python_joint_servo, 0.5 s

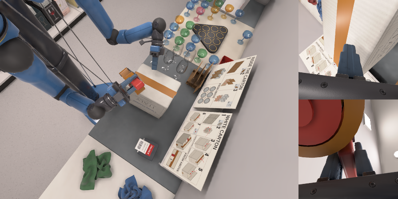R joints 16 -12 135 94 -58 -27, 459 -126 561, 63 70 34, -74 40 55, 26. L joints 3 14 113 51 -109 16, 511 71 374, 13 -73 -67, 18 68 -71, 0. Torso joints 821. Base. Camera 536 -384 1105, -1 33 -94, 97 24 7
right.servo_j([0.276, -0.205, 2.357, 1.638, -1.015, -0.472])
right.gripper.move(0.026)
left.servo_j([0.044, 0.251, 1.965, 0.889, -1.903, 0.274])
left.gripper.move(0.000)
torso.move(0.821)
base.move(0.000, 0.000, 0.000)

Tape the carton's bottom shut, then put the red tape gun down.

right.servo_j([0.392, -0.038, 2.247, 1.368, -0.926, -0.009])
right.gripper.move(0.000)
left.servo_j([0.045, 0.250, 1.967, 0.889, -1.904, 0.274])
